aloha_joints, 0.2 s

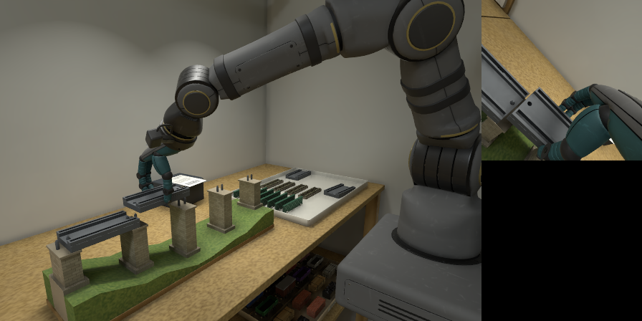R joints -81 31 -45 91 -9 37 51, 470 329 1000, 3 0 -100, 100 1 3, 50, tips 13 7 104, 18 70 105, 3 70 105. Torso joints 539. Base. Camera 6 622 1181, 64 -74 -23, -76 -65 -1
[-1.409, 0.533, -0.783, 1.593, -0.157, 0.648, 0.888, 0.62, 0.013, 0.007, 0.104, 0.018, 0.070, 0.105, 0.003, 0.070, 0.105, 0.539, 0.000, 0.000, 0.000]

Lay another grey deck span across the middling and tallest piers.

[-1.406, 0.546, -0.780, 1.589, -0.145, 0.651, 0.904, 0.44, 0.015, 0.035, 0.100, 0.017, 0.050, 0.102, 0.003, 0.059, 0.103, 0.539, 0.000, 0.000, 0.000]
